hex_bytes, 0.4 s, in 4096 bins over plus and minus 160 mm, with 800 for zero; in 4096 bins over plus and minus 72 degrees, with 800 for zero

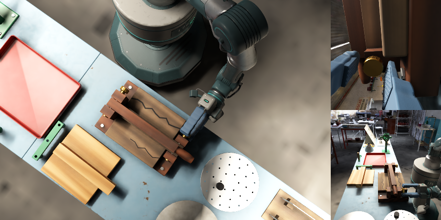R 81 1254 22, -58 -1 -82, 28 94 -21, 44. Base. Camera 1314, 0 100 9, 100 0 0

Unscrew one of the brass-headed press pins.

76877C803801801D9083A800800800
